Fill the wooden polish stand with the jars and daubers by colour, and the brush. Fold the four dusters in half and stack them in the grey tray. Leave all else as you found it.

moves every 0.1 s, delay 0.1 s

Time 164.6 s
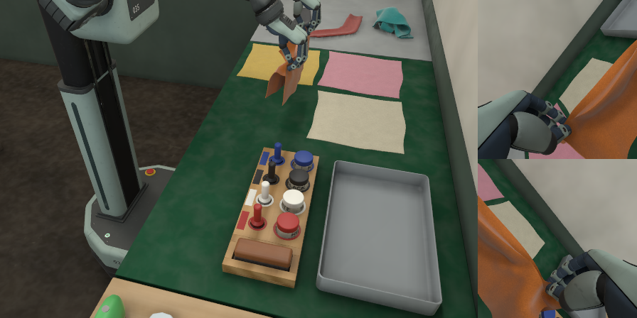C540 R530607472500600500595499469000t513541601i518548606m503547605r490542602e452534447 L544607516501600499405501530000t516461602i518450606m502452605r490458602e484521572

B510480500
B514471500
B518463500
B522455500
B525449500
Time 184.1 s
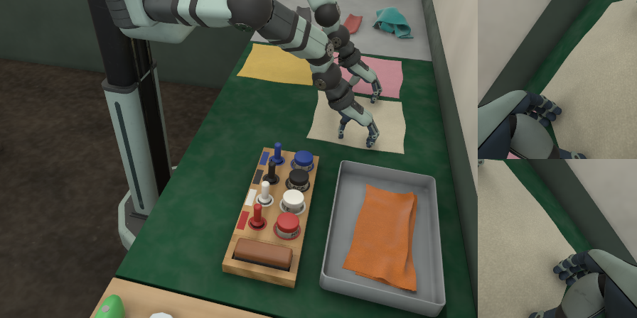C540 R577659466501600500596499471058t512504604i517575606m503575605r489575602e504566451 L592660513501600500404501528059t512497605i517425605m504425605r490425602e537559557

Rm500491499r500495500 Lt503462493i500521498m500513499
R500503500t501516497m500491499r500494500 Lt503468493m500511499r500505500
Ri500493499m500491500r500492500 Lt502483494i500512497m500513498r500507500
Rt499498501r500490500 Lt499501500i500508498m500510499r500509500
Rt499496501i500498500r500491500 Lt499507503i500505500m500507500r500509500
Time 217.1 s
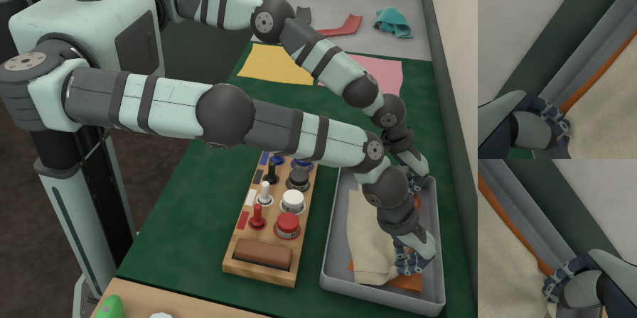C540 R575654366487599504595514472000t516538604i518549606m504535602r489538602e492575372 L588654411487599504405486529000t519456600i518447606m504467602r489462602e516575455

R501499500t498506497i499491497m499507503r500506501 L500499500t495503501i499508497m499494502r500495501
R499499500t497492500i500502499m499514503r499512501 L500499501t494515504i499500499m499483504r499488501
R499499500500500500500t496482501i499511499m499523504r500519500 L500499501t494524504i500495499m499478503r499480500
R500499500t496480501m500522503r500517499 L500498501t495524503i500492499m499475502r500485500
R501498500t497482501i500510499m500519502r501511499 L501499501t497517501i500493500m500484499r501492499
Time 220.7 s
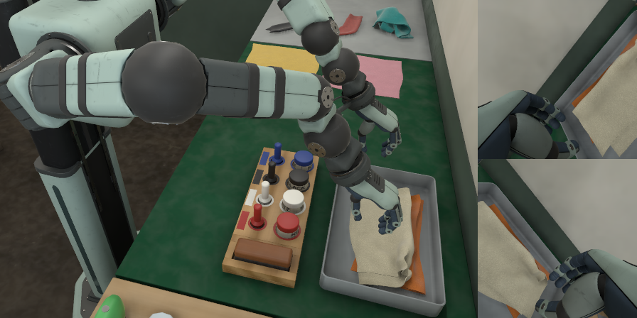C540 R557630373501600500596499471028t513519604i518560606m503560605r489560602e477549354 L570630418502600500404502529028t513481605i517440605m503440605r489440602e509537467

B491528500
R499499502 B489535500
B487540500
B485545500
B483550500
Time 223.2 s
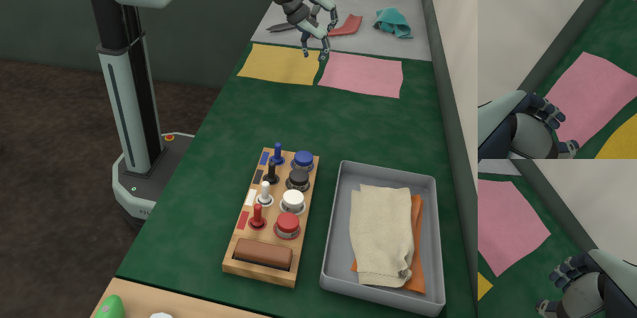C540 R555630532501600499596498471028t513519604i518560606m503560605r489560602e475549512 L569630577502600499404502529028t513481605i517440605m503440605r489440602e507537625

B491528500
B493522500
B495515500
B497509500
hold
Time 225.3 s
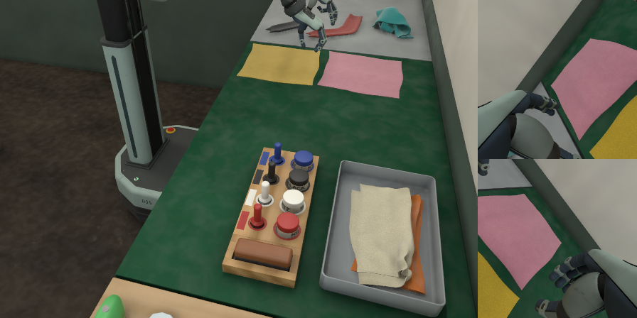C540 R555630542502600500596498471028t513519604i518560606m503560605r489560602e475549523 L569630588502600500404502529081t513508604i520413605m505413606r492467562e507537636

Lr500500497
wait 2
Rt500498501i500503501m500501501
Rt500489502i501513502m500508502r500493497
Rt500479501i502519501m501518502r501478482
Rt500475498i502524498m502525500r502474464
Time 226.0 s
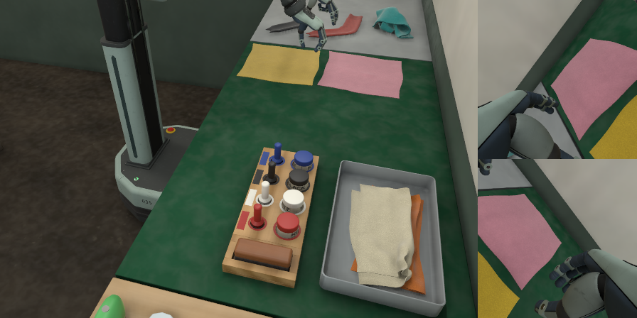C540 R555630542502600500596498471034t512516605i518564607m503562606r489559602e475549523 L569630588502600500404502529081t512510603i520411604m505411606r491466556e507537636

Rt500480497i502518497m502522498r503481461
Rr501494472
Rr500500489
Rr500500495
Rr500501497
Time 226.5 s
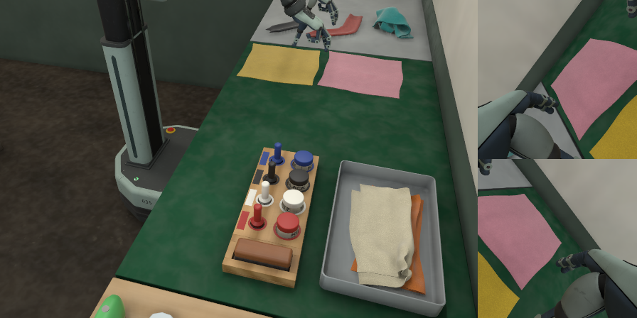C540 R555630542502600500596498471080t512490603i520588605m505589605r492533558e475549523 L569630588502600500404502529081t512510603i520411604m505411606r491466556e507537636

hold
hold
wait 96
R497500501t500507501i500498501m500497500 L497500501t500494501i500506501m500502500
R496501502t500509501i500494501m500494500 L496501502t500491501i500508501m500506500
R494502503t500509501i500491501m500491500 L494502503i500508501m500509500
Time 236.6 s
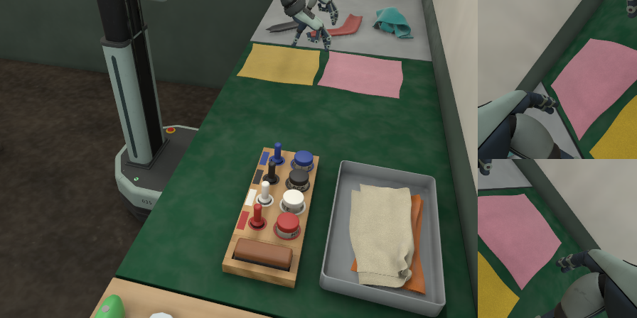C540 R555630542502600500596498471080t512491603i520588605m505589605r492534555e475549523 L568630588502600500404502529081t512509604i520412605m505411606r491466556e507537636

R493503504t500506500i500490500m500490500 L493503503t500494500i500506500m500511500
R491505504t500506500i500497499m500495500 L491505504t500495500i500505500m500504500
R490506504t500504500i500497499m500495500 L489506504t500496500i500504500m500504500
R488507505500499500500t500505500i500499500 L488507505500499500500t500495500
R487507506t500501500i500498500 L486508505t500490500i500504500m500505499r500500498
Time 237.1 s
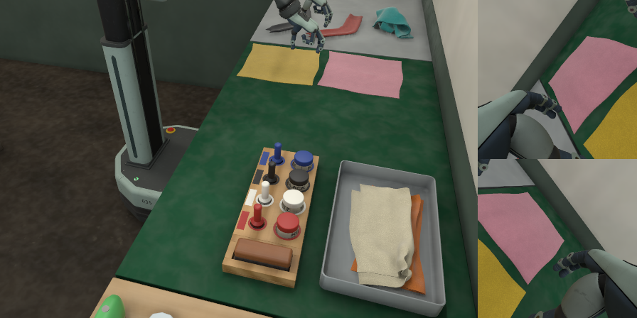C540 R551633544502600500596498471063t513502604i520578605m505578605r492534555e474550522 L564633589502600499404502529064t513498604i520423605m505421606r491466556e507536637

R485509507 L484509506t500499500i500501500m500502500r501500500
R483510507500500501500 L483510507500500501500t500502500r500500501
R481511508500499501500 L481511508r500500501
R481512509 L480513508i500499500
R480514510 L478514508500499500500
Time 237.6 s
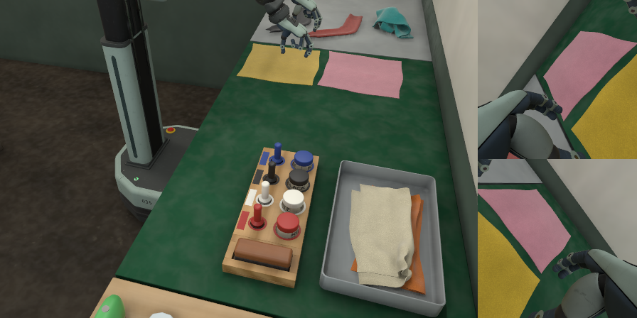C540 R543638547501600500596499472060t513504604i520576605m505576605r492534555e474550520 L556638592501600500404501528059t512496604i520425605m505424605r492466556e507536637

R479515509500499501500 L478515508
R481516508 L481516507
R484518507 L484518506500499501500
R488519506e504515498 L488519505
R493518504 L491519504
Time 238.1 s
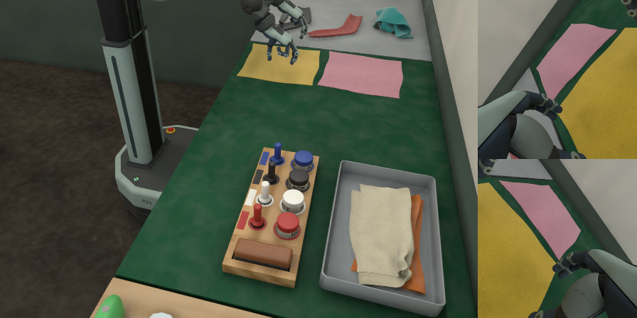C540 R533647552500600500596500473060t513503604i520576605m505576605r492534555e475555520 L546648596500600500403500526060t512497604i520425605m505424605r492466556e508540634

R495517502 L494518502
R497515502 L497516502
R498513502 L499514502
R499512501 L499512501
R499510500 L499509500
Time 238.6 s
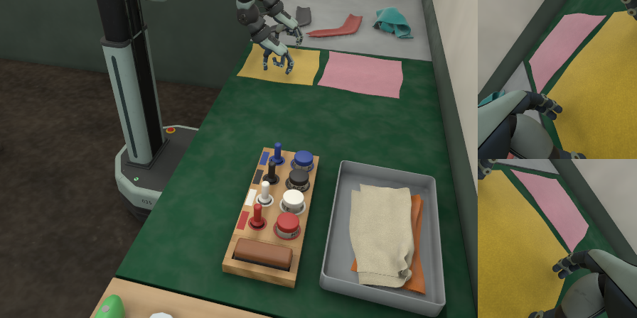C540 R531655552500600500596500473060t513503604i520576605m505576605r492534555e477560520 L544656597500600500403500526060t512497604i520425605m505424605r492466556e509545631

R499508501 L499508500
R499505501 L499505501
R499503500 L499503501
L499502501
L499502501
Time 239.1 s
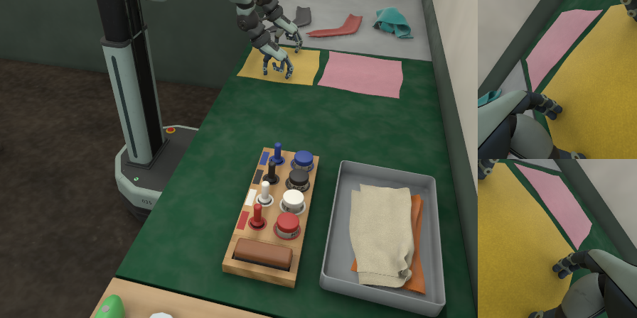C540 R532659552500600500596500473060t513503604i520576605m505576605r492534555e478562520 L544660597500600499403500526060t512497604i520425605m505424605r492466556e510548630

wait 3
R499502501t500502500i500497500m500498500 L499502501t500498500i500502500m500502500
Rt500506500i500494500m500495500 Lt500494500i500505500m500505500
Ri500494500
Ri500494500 Li500505500
Rt500506500i500494500m500495500 Lt500494500i500505500m500505500
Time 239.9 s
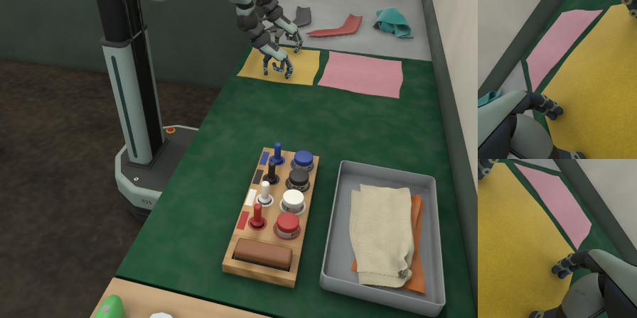C540 R532659552501600500596499473055t512505604i520571605m505575605r492534555e478563520 L544660596501600499403501526055t512494604i520429605m505425605r492466556e510549630

Li500505500
Rt500506500i500495500m500495500 Lt500494500i500505500
Ri500495500m500495500 Li500505500m500505500
Rt500506500 Lt500495500i500505500
Ri500495500m500495500 Lt500495500i500505500m500505500
Rt501505500i500495500m500495500 Lt500495500i500505500
Rt501505500 Li500506500m500505500
Ri500495500m500495500 Lt500495500m500505500
Rt500505500m500495500 Li500503499m500505500
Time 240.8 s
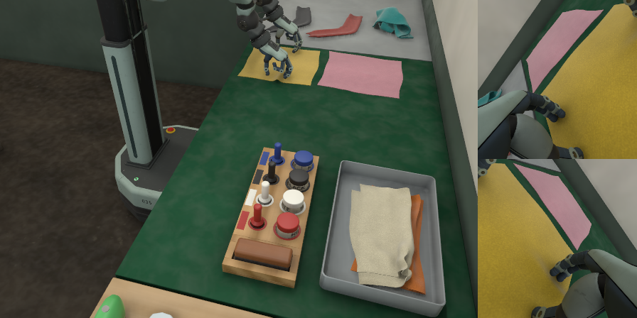C540 R532659552501600500596499473044t512510604i520566605m506568605r492534555e478563520 L544660596501600499403501526044t512489604i520435606m505431605r492466556e510549630

Ri500495500 Lt500495500i499501499m500505500
R498502501t500505500i500494500m500495500 Lm500505500
Rm500495500
Rt500505500i499494500m499495500 Lt500495500m500501500
Ri499493500m499495500
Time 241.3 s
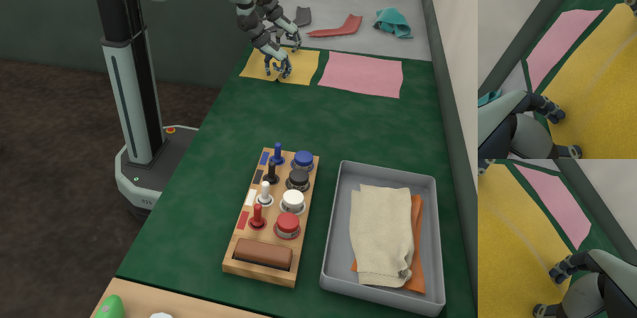C540 R532659552501600500596499473037t512514604i520563606m506564605r492534555e478563520 L544660596500600499403501526040t512487605i520436605m505433605r492466556e510548630

Rt500505500m500494500
Rt500505500i500492499m500494500 Lt500494500m500501500
Ri500497499m500494500 Li500499500m500501500
Rt500505500m500494500
Rt500505500m500494500 Lt501496499i500501500
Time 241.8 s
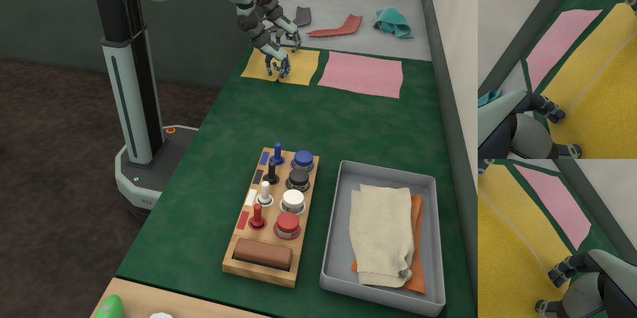C540 R532659552501600500596499473028t512519605i520560606m505558606r492534555e478563520 L544660597500600500403500526039t512486605i519436605m505432605r492466556e510548630

Rt500505500m500499500 Lt501489498i500504500m500505499r500500498
Rt500506500m500499499 Lt502483496i500508499m500508498
Rt500506500 Lt502482496i500508499m500509498r500500497
Rt500507499 Lt501484496i500507499m500508499
Rt500507499 Lt500490497i499505499m500507499r500500498
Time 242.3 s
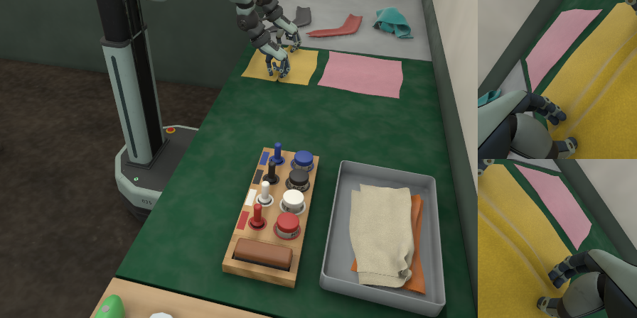C540 R532659553500600500596500473022t512523605i520559605m506557605r492534555e478562520 L544660597500600500403500526023t514474603i520442604m505437604r492466554e510549630

Rt501504499i500499500 Lt500494498i499505499m500507499r500500498
R500502499500500500500t501510497i500496499m500496499r500500499 Lr500500498
Rt502516495i499493499m499493498r500500497 Lt500497500i500503500m499505500r500500498
Rt502520493i499492498m499492497 Lt500497500i500503500m499505500r500500498
Lt500497500i500503500r500500498
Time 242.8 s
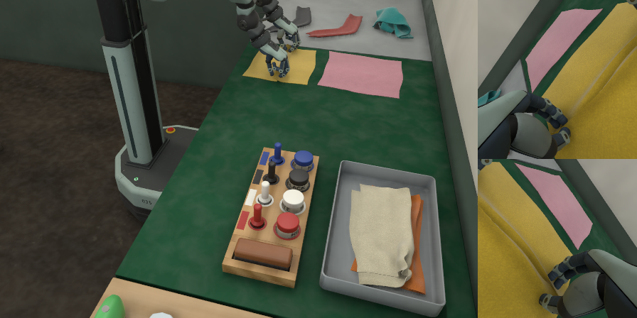C540 R532659552500600500596500474012t513530603i520556605m505554605r492534554e477563520 L544660596500600499403500526006t514464600i519448603m506443603r492466551e511549630

Rt501508497i499495499m500495498r500500498 Lt500495499i500504500m500506499r500499498
R498501501r500500498
Rr500500498 Lt500495499i500504499m500506499r500499499
Rt501506498i500496499m500495499r500500498 Lt500494498i500505498m500506498r500499499
Rr500500498 Lm500507498
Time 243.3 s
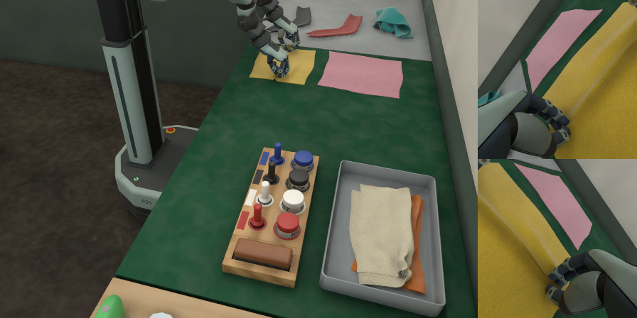C540 R532659552500600500596500474000t513539601i519552604m505551603r492534551e478563520 L544660596500600499403500526003t514463601i519450604m505445604r492465548e510549630

Rr500501498 Lt500494498r500499499
Rt501507498i499495499m500494498r500501498 Li499505499
Lt500494498
Rr500501499 Lt500493498
Ri499494498r500501499 Li499506498
Rt501507497m499493497 Lm500505498
Lt500492497
Li499507498
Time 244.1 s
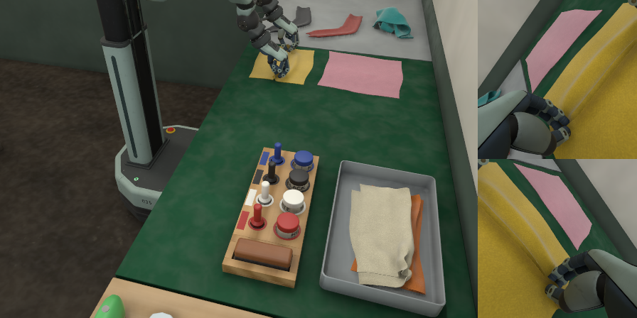C540 R532659552500600500596500473000t513540601i519552605m505551604r492536547e478563520 L544660596500600499403500526000t514462602i520451605m505449604r492464547e510548630

hold
hold
hold
Lm499506499
hold
Lm499506498
Li498507498
hold
hold
Lt501491496
L499502502501500500500
hold
hold
hold
hold
Li499508497
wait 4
R498501501t501510496i499493498m500492497 Lt501488495i498509497m500507497
R498500501t502511494i499492497m500491496 L499501502t501486494m500508497
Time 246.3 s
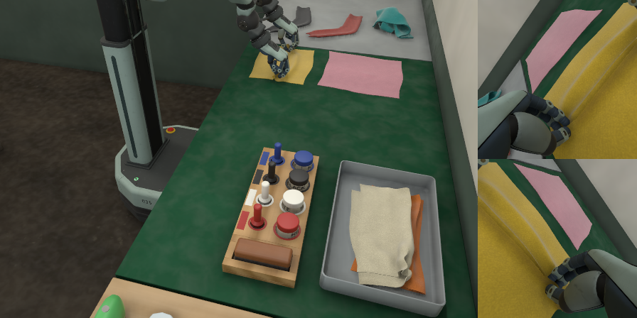C540 R532659552500600500596500473000t513540601i519552605m505551604r492536547e478563520 L544660596500600500404500526000t514463602i520451605m505449604r492464547e510548630

Rt502512494 L499500502i498510496
R499499501i499491497m500490496 L499499502t502485493
R499498501 Li499511496m500508497
R499497501 L499499502
R499497500 L500498502m500508496
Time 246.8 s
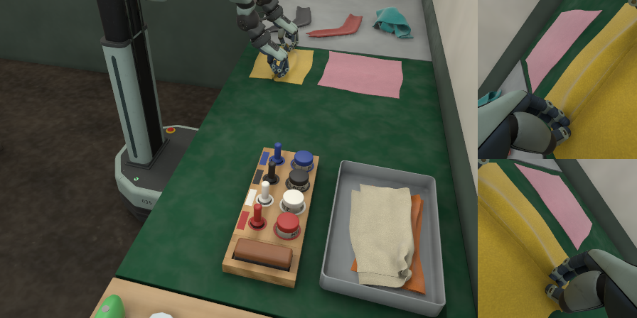C540 R532659553500600500596500474000t514540601i519552604m506550604r492536547e477562520 L544659596500600500404500526000t514462602i520452605m505451604r492464547e510548630

R499497500 L500497502t501484493
R499496501t501513494 L500497502
R499496501 L500497501i497510496
R499496500 L499496501t501484492i497511496m499508496
R499495500 L499495501
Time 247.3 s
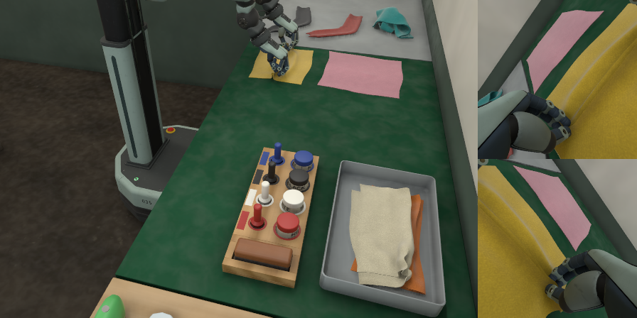C540 R531657552500600500596500474000t514540601i519552605m506550605r492536547e477561520 L544658597500600500403500526000t514462603i520452605m506451604r492464547e510547631

R500494501 L499495501
R499494501i499491497 L499494501
R499493501 L499493501
R499491501 L500491500
R500488501 L500489500
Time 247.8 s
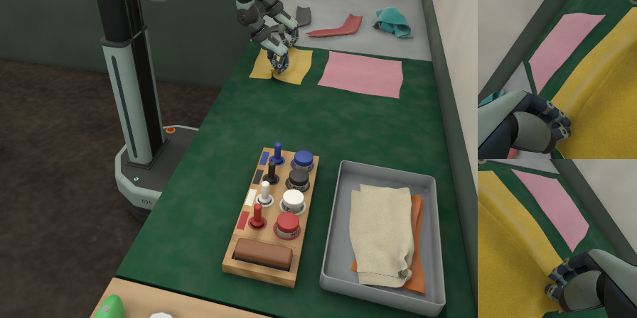C540 R531655552500600500596500474000t514540602i519552605m506550605r492536547e476559520 L544655597500600500403500526000t514462603i520452605m505451604r492464547e509545631

R499487501 L499487500500501500500t502484492
R499484501500501500500 L499484501
R499482501 L499482501
R499481501 L500481501
R499480502 L499480500500501500500
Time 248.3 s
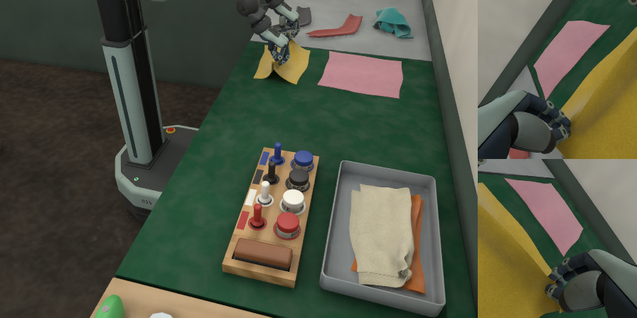C540 R531647553500600500596500473000t514540602i519552605m506550605r492536547e475554520 L544647596500600500404500527000t514462603i520453605m505451604r492464547e507539633

R499479501500501500500e495491498 L499479500
R499479501 L499479500
R499479501 L500479500
R498480501 L499480501
R498479502 L498480501499501500500
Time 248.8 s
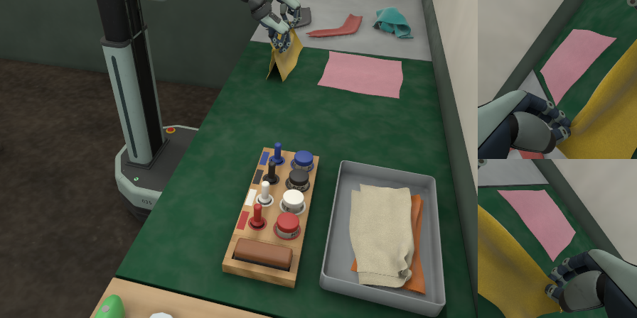C540 R531636553500600500596500472000t514540602i519552605m506550605r492536547e472548519 L544637596500600500404500528000t513462603i520453605m505451604r492464547e503531637

R498479502500501500500 L498479501
R498479502 L498479501
R498480501 L498480501
R497480501 L497480501
R497479501 L497479501
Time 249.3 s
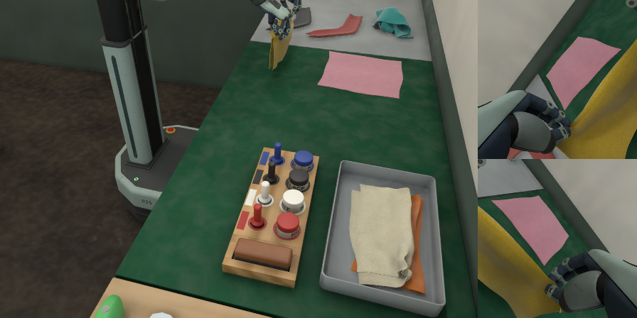C540 R530626553500600500596500471000t514540602i519552605m506550605r492536547e468541520 L544626596500600500404500529000t513462603i520453605m505451604r492464547e498524641

R497479502 L497479501
R497480502 L497480502
R497481502 L497481502
R497482501 L497483501
R497484501e495496499 L497485501
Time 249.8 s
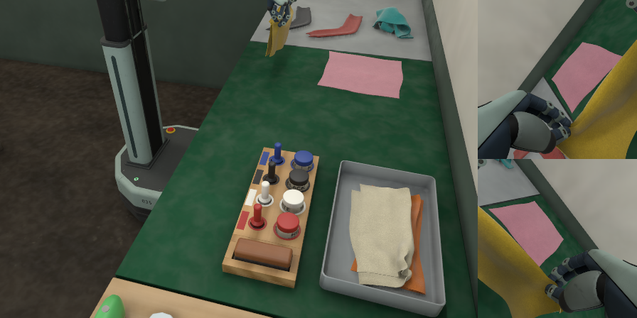C540 R529614554500600500596500471000t514540602i519552605m506550605r492536547e463534520 L542615597500600500404500529000t513462603i520453605m505451604r492464547e492517646

R498487501 L497487501
R498489501 L498489501
R498491501 L498491501
R498493501 L499493501
R499495501 L499495501
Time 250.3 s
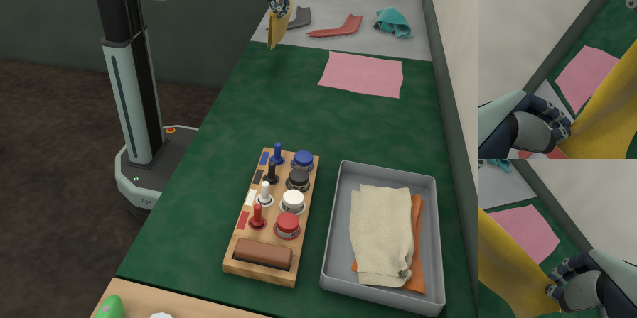C540 R529609554500600500596500471000t514540602i519552605m506550605r492536547e461532520 L542610597500600500404500529000t513462603i520453605m505451604r492464547e490515648

hold
hold
hold
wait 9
B501497500
B503491500
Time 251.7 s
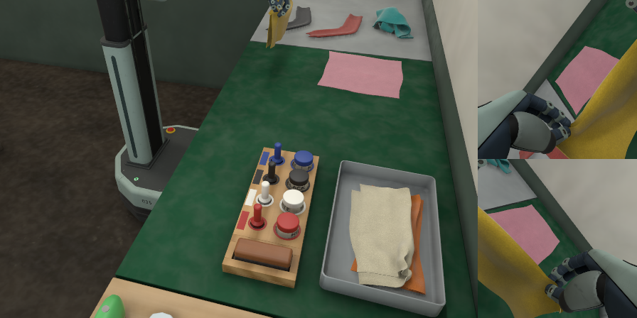C540 R529609554500600500596500471000t514540602i519552605m506550605r492536547e460532520 L542609597500600500404500529000t513462603i520453605m505451604r492464547e489514649

B505485500
B507479500
B509473500
B511467500
L498499499 B513462500
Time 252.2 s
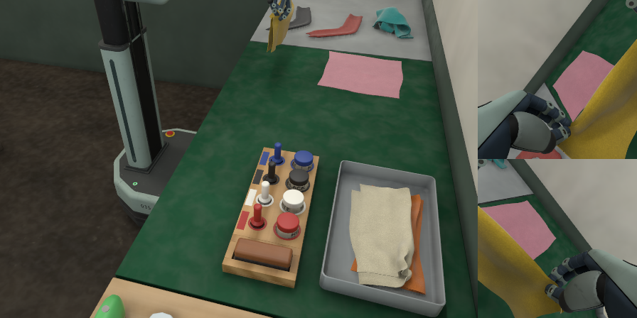C540 R529609545500600500596500471000t514540602i519552605m506550605r492536547e461532511 L542609588500600500404500529000t513462603i520453605m505451604r492464547e489514639

B514458500
B515453500
B517448500
B519444500
B520441500
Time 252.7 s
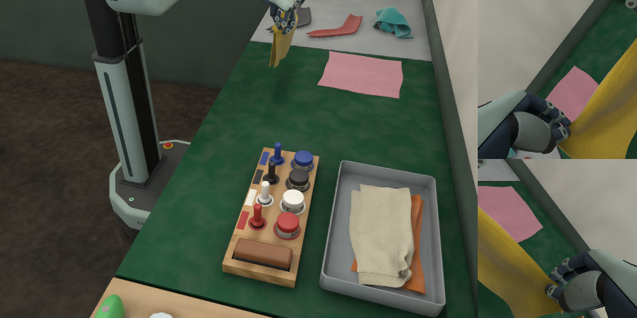C540 R529608520500600500596500471000t514540602i519552605m506550605r492536547e461532486 L542609564500600500404500529000t513462603i520453605m505451604r492464547e489514615

B520438500
B521435500
B522433500
B522432499
B523431499
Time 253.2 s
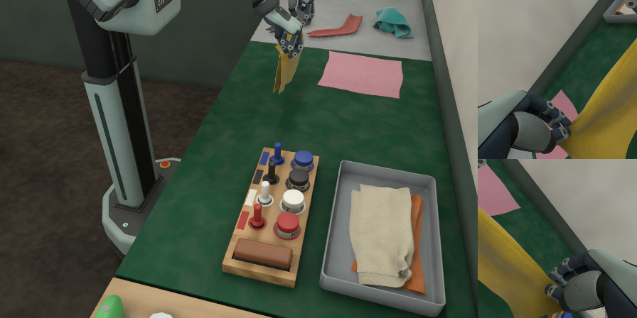C540 R530609485500600500596500471000t514540602i519552605m506550605r492536547e461532451 L542609528500600500404500529000t513462603i520453605m505451604r492464547e490514580

B523431500
B523431500
B523432500
B523432500
B522434500
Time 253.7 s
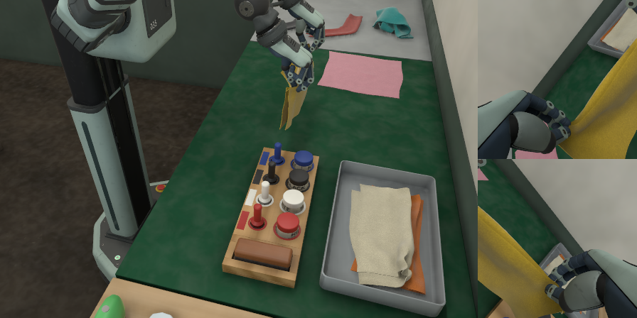C540 R530609446500600500596500471000t514540602i519552605m506550605r492536547e462532412 L543609489500600500404500529000t513462603i520453605m505451604r492464547e490514541

B521436500
B520439500
B519442500
B518446500
B517450500
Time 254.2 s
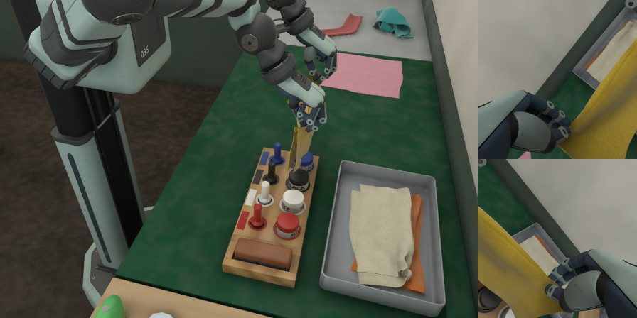C540 R530609410500600500596500471000t514540602i519552605m506550605r492536547e462532377 L543609454500600500404500529000t513462603i520453605m505451604r492464547e491514506

B515454500
B513459500
B512464500
B510470500
B508475500
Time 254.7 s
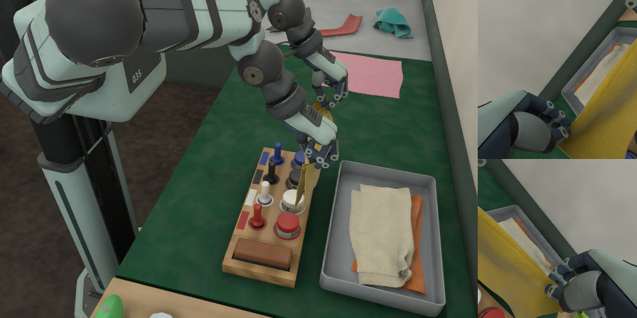C540 R531609385500600500596500471000t514540602i519552605m506550605r492536547e462532353 L544609429500600500404500529000t513462603i520453605m505451604r492464547e491514481

B506481500
B505487500
B503493500
hold
hold
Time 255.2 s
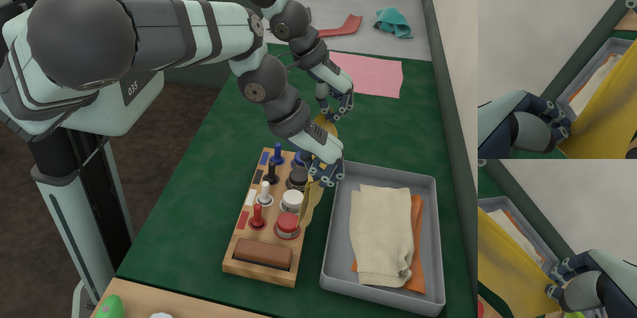C540 R531609376500600500596500471000t514540602i519552605m506550605r492536547e463532343 L544609419500600500404500529000t513462603i520453605m505451604r492464547e491514471

hold
hold
hold
hold
hold
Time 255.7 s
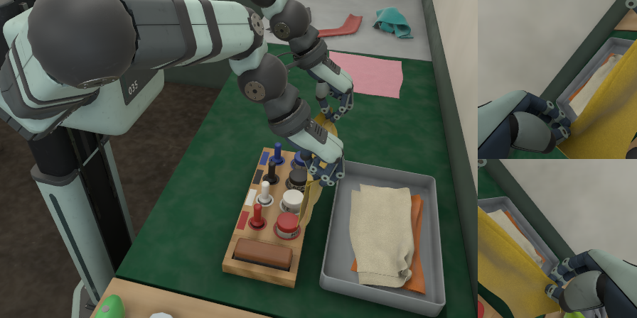C540 R531609376500600500596500471000t514540602i519552605m506550605r492536547e463532343 L544609419500600500404500529000t513462603i520453605m505451604r492464547e491514471

hold
hold
hold
hold
hold
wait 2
